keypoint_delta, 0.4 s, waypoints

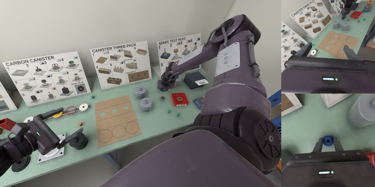R 173 637 592, 1 91 42, 100 0 -1, 36. L -285 415 209, 42 45 79, 74 34 -58, 110. Base. Camera 653, 0 76 65, 100 0 0

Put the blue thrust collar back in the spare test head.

R500485500538499500465500500 L500500500500500500500500500 B500500500
